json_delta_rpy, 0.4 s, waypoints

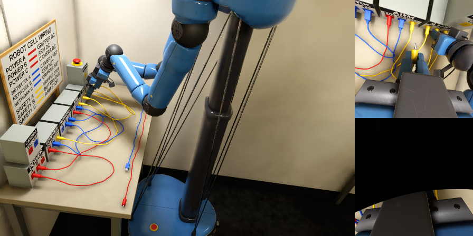R 555 -247 879, 41 0 -91, 0 -100 0, 22. L 469 -124 1019, 41 -20 -89, -1 -98 21, 12. Base. Camera 121 1029 1711, -5 -81 -58, -99 -4 15

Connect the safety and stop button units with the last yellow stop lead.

{"right": {"position": {"x": -5.5, "y": -0.2, "z": 11.7}, "rotation": {"roll": 0.0, "pitch": 0.0, "yaw": -0.5}}, "left": {"position": {"x": -0.9, "y": 0.0, "z": 0.3}, "grip": 0.00}, "base": {"forward": -0.3, "left": 0.0, "turn_left": 0.0}}
